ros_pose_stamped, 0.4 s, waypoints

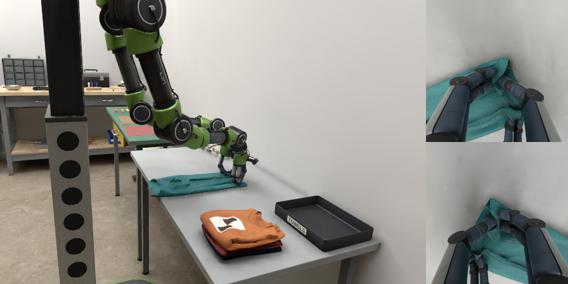R 570 5 817, 0 0 -100, -82 -58 0, 1, tips 0 -9 143, 12 9 144, -12 9 144. L 569 115 817, 0 0 -100, 85 -53 0, 0, tips 0 6 143, 12 -8 145, -12 -10 144. Base. Camera -106 -1180 1372, 40 88 -27, 92 -40 5
right_pose: {position: {x: 0.5702, y: 0.0051, z: 0.8173}, orientation: {x: 0.888, y: -0.461, z: 0.000, w: 0.001}}
right_gripper: {position: 0.0009}
right_thumb: {thumb_x: 0.0000, thumb_y: -0.0089, thumb_z: 0.1429}
right_index: {index_x: 0.0115, index_y: 0.0090, index_z: 0.1442}
right_middle: {middle_x: -0.0115, middle_y: 0.0091, middle_z: 0.1443}
left_pose: {position: {x: 0.5688, y: 0.1151, z: 0.8175}, orientation: {x: 0.874, y: 0.487, z: 0.002, w: 0.001}}
left_gripper: {position: 0.0000}
left_thumb: {thumb_x: 0.0000, thumb_y: 0.0063, thumb_z: 0.1431}
left_index: {index_x: 0.0115, index_y: -0.0082, index_z: 0.1447}
left_middle: {middle_x: -0.0115, middle_y: -0.0097, middle_z: 0.1445}
base: {forward: 0.0000, left: 0.0000, turn_left: 0.000}

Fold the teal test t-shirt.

right_pose: {position: {x: 0.5676, y: 0.0031, z: 0.8297}, orientation: {x: 0.889, y: -0.457, z: 0.005, w: -0.011}}
right_gripper: {position: 0.0000}
right_thumb: {thumb_x: 0.0000, thumb_y: -0.0010, thumb_z: 0.1401}
right_index: {index_x: 0.0115, index_y: 0.0028, index_z: 0.1427}
right_middle: {middle_x: -0.0115, middle_y: 0.0029, middle_z: 0.1427}
left_pose: {position: {x: 0.5670, y: 0.1159, z: 0.8298}, orientation: {x: 0.876, y: 0.483, z: 0.008, w: 0.012}}
left_thumb: {thumb_x: 0.0000, thumb_y: -0.0020, thumb_z: 0.1401}
left_index: {index_x: 0.0115, index_y: -0.0027, index_z: 0.1434}
left_middle: {middle_x: -0.0115, middle_y: -0.0036, middle_z: 0.1432}
